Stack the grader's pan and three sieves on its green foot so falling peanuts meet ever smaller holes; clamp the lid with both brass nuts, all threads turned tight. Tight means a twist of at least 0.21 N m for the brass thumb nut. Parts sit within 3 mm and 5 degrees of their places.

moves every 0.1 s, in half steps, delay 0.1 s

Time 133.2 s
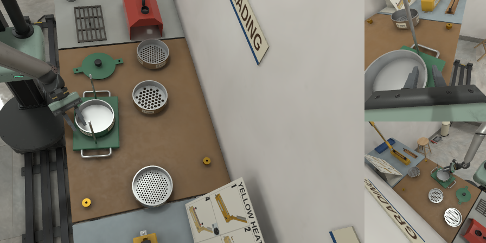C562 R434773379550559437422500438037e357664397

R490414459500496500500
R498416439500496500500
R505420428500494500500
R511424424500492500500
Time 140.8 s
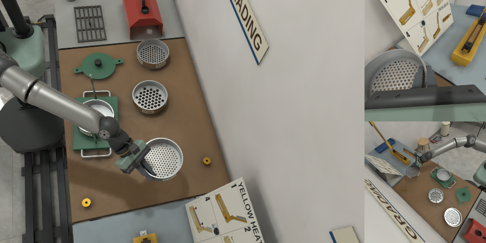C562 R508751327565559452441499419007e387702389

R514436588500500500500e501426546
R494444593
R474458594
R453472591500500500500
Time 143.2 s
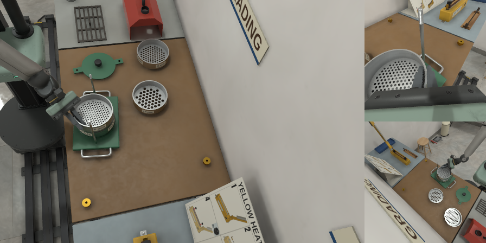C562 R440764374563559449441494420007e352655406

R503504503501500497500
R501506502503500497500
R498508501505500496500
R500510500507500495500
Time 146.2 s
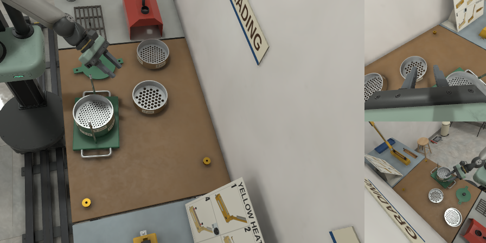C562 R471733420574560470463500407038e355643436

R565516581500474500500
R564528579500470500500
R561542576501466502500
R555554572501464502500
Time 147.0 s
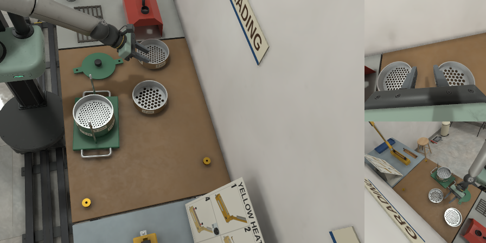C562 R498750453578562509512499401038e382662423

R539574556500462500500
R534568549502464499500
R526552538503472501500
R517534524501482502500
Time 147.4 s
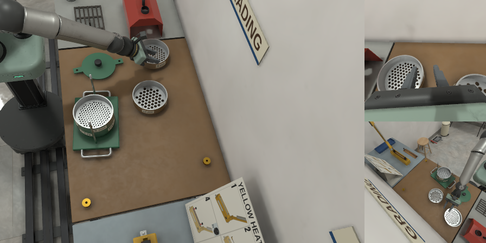C562 R506766466572563531540500408038e396678418

R507516513
R503506503500498500500
hold
hold
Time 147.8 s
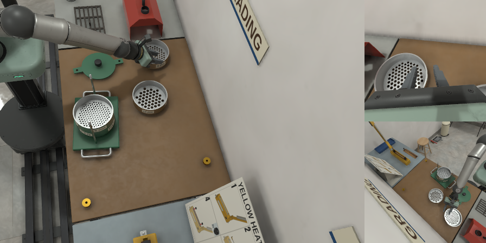C562 R509771469568563537548500412038e400682420

R505514502
R510530505
R513542508
R516544509
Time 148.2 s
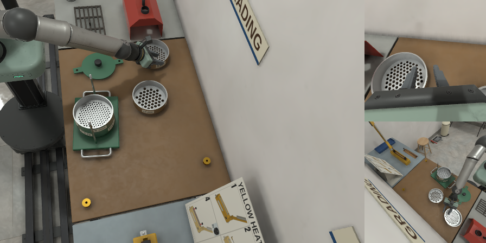C562 R510774470568563537548500412038e401685420

R513538508
R509528507
R506516504
R505510502
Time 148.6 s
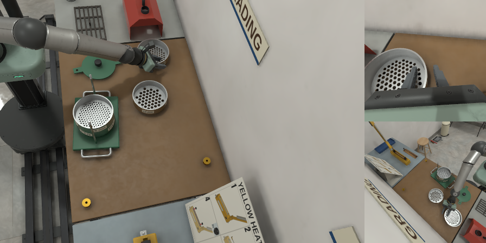C562 R513782471568563537548500412038e406693419

hold
hold
R500500500500500500462
hold
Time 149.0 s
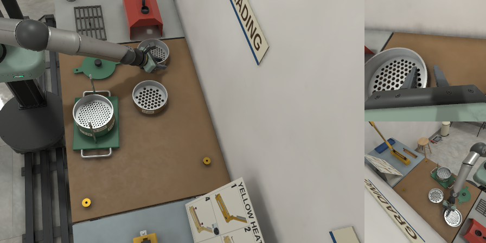C562 R513784472568563537548500412038e406694419

hold
hold
R500496500
R500480500
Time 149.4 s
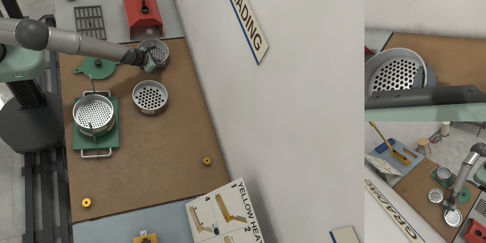C562 R513784472568563537548500412007e406694420

R500460500
R500444500
R500436500
R498444501
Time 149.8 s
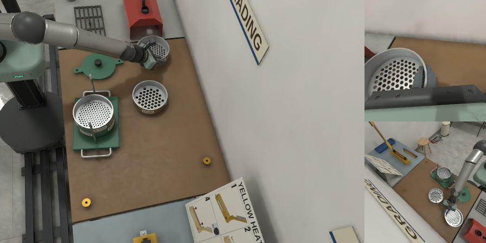C562 R514776472568563537548500412007e404688423

R498460501
R500480500
hold
R500500500502500499500
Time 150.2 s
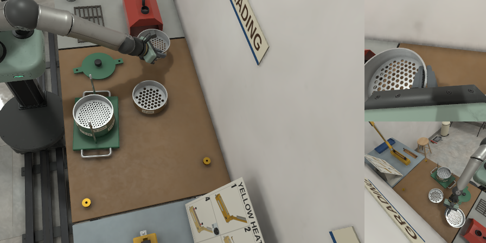C562 R513767472568563537548500412007e402680427

hold
hold
R500486481500506500500
R500470458500512500500
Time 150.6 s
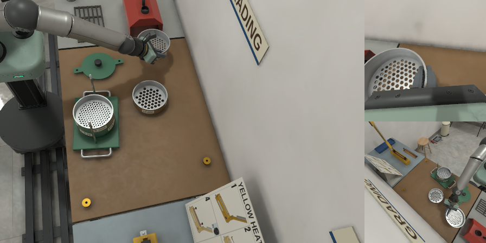C562 R513768472568563537548500412007e402681427

R498454435501518502500
R498446422501524502500
R495442415500526500500
R489446408500528500500
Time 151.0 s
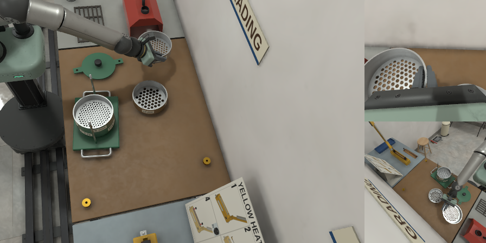C562 R513759458573563527535500406007e396672428

R478454406500530500500
R467462406498530501500
R456474405498528501500
R449486408500528500500
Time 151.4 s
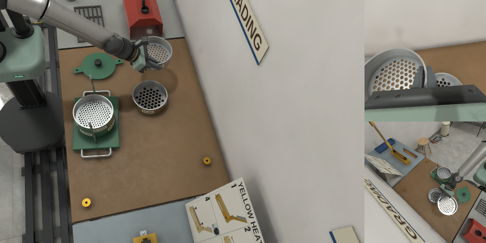C562 R508748438577563510514499401007e387662430

R441494410500528500500
R436498414500526500500
R434500415501526502500e453480476
R433498413501528502500e457478487
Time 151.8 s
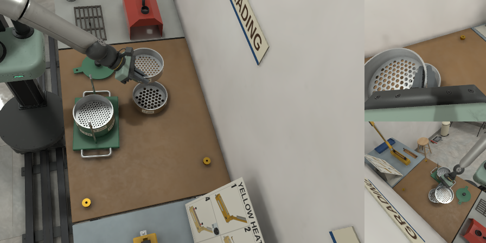C562 R495746418577563493493498400007e376657423

R435500417498528501500e459480487
R434500415498526501500e461484486
R431500418500526500500e459484491
R424498423500528500500
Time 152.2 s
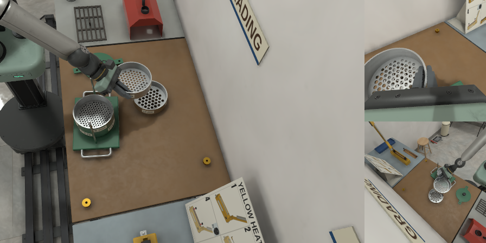C562 R480746399573563476472496404007e366653419

R419500431501528502500
R413500439501528502500
R407500448500528500500
R402500456500528500500
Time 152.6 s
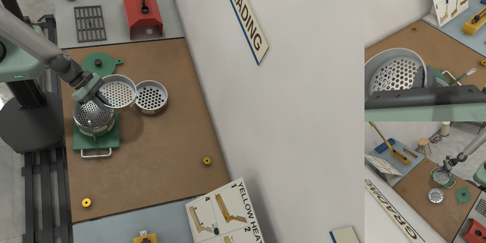C562 R462746383566564461452496412007e357649420

R405508465498526501500
R417516474500522500500
R446526485500514500500
R475532494501506502500
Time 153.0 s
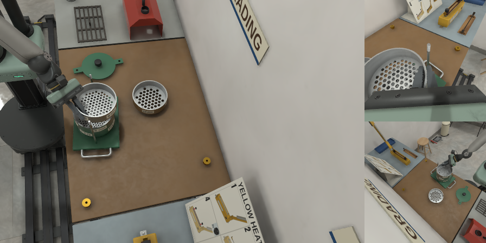C562 R441748376557563448436495423007e349645423

R493528498
R498518501
R501510502501500497500
R503506501
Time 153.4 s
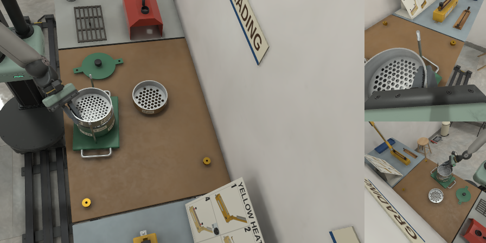C562 R438754375555564446434494425007e350647419

R503504501
R503504503
R501506504503500497500
R501508502505500496500
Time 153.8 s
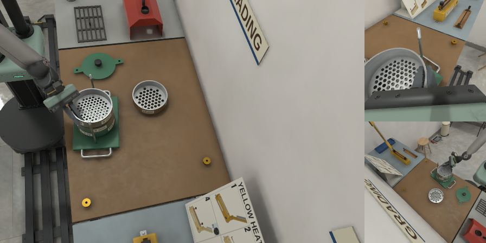C562 R438756375556563446434495425007e350648418

R500510500505500496500
R500510500506500494500
hold
hold
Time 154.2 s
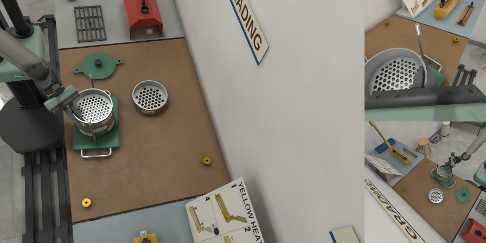C562 R439758375558563449434500425007e349649414

R500500500
hold
R500500500500500500523
hold
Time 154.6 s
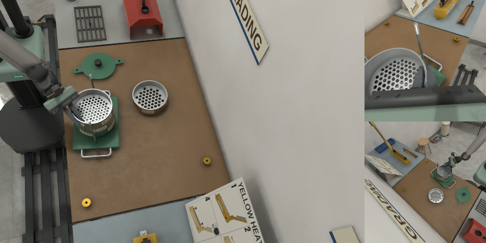C562 R438758375558563449434500425007e349649414

hold
hold
R498498501
R492482507
R486462515500500500508
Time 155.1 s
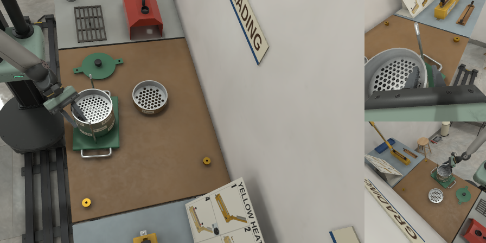C562 R438757375558564449434500425030e349649414

R492444532500498500500
R507434544498494501500
R534436554498490501500
R559448560499488498500
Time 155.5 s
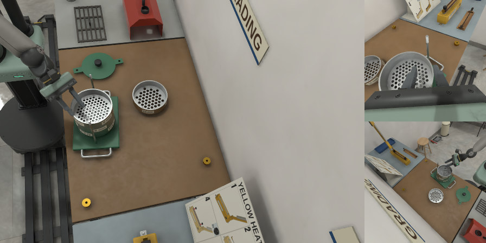C562 R438744383560563450436499423038e344642428

R571458564499488498500
R572462566499486498500
R573468568499486498500
R574476567500486500500
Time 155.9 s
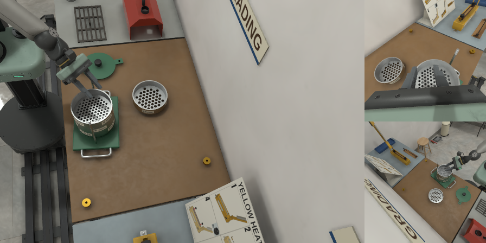C562 R454735397565562456444500417038e347640436

R578486570500486500500
R576494571499486498500
R575508569499486498500
R573520570499486498500
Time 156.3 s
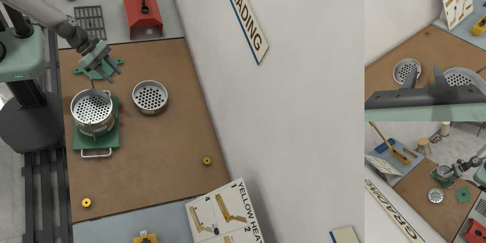C562 R471733413570562463453500412038e355643434

R570536567499484498500
R564548562499484496500
R556564552501486496500
R551574548501486497500
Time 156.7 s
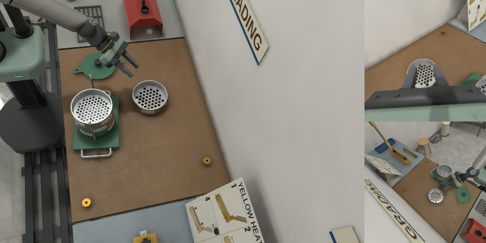C562 R486742427574560471464500407038e370651428

R548580545499484498500
R545580544499486498500
R542578540499488498500
R536572536499488498500
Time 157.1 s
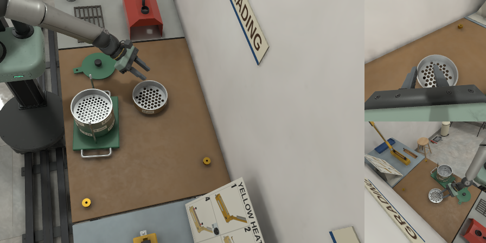C562 R497760436577560479474500404038e386665422

R526556527499490498500
R519536519501494497500
R510518511
R503506503500498500500
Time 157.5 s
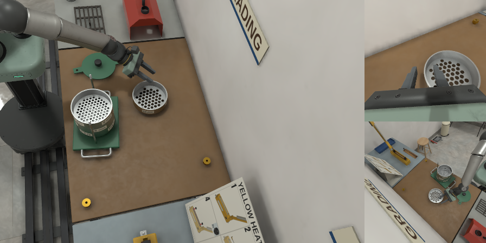C562 R503771442579559483479500402038e395677419

hold
hold
R506514498
R514530497
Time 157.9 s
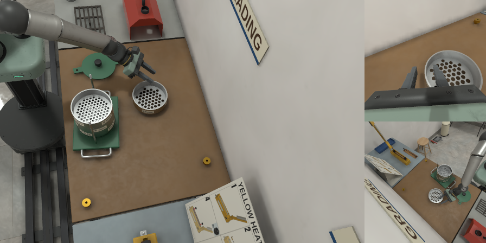C562 R503771442579559484480500402038e396677419

R520540495
R520542495
R516536497
R512528498
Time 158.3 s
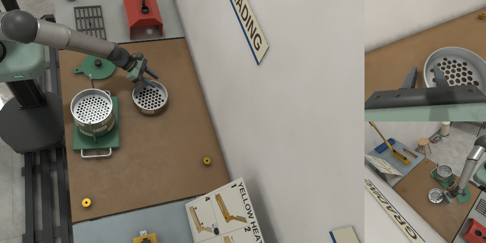C562 R507780441579559484480500402038e400685418

R508518497
R504510499
R502504499
hold
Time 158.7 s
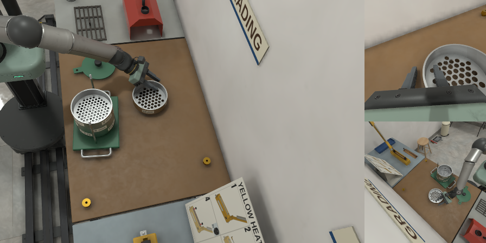C562 R509783441579559484480500402038e402689417

hold
R500500500500500500462
hold
hold
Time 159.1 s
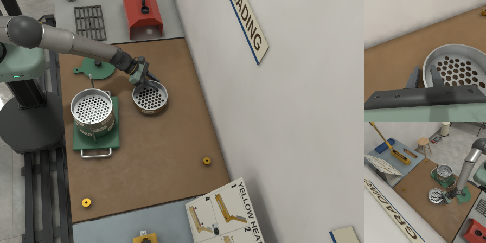C562 R509784441579559484480500402011e403689417

hold
R500496500
R500480500
R500460500e488466515
R500444500
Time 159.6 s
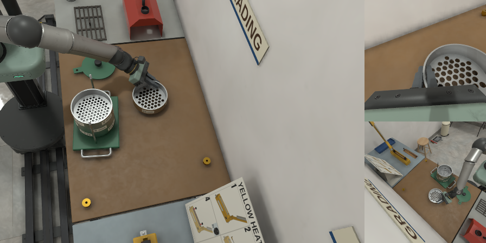C562 R509782441579559484480501402007e402688417

R501436502
R500444500
R498460501
R499480498
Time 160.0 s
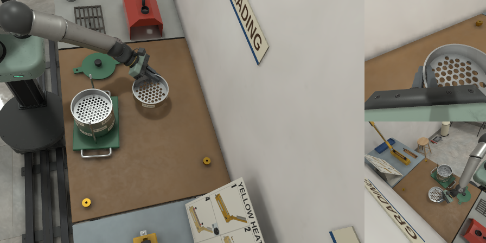C562 R509770441579559484480501402007e398678421

hold
hold
hold
R490478497498496501500
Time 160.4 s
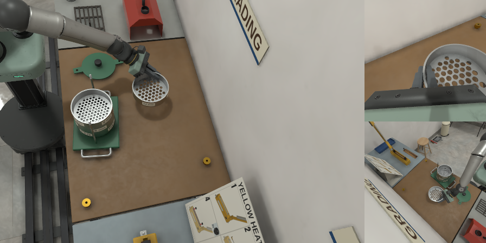C562 R509767441579559484480501402007e397677422

R480456492498490501500
R472434487500486500500
R467422484500482500500
R462412484500480500500
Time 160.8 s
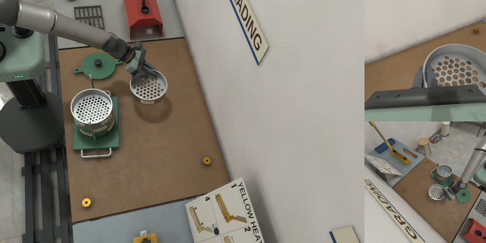C562 R505759439580559489487501401007e390670420

R460408482500478500500
R460408482500478500500
R455410482500478500500
R448418478500476500500
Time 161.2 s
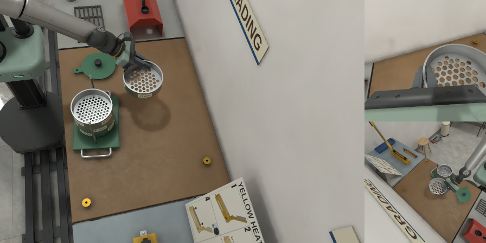C562 R496739435581559503503502400007e373656422

R439428471500476500500
R428446464501476502500
R420464460501476502500
R413486456500476500500
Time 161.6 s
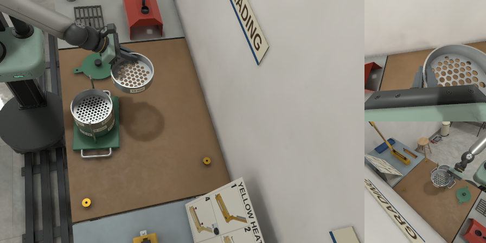C562 R483723430579559518520502402007e356647424

R411504453502478499500
R412518455502478499500e444504467
R413528456500478500500e451508464
R415540458501478502500e461512463
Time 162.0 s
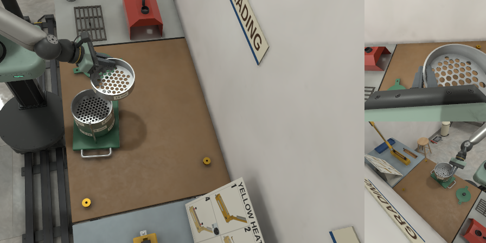C562 R463723420574559532537503407007e342645419

R421548462501478502500e469518460
R431556465500480500500e475524454
R443560471500484500500
R466552482501490502500
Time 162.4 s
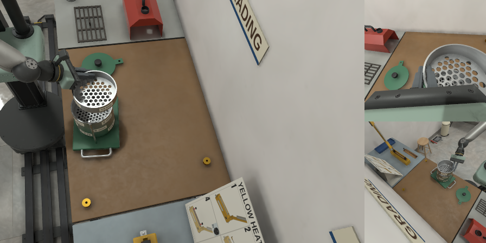C562 R446733412568559544551504414007e334649410

R485540493
R495526498
R497518499
R500510500
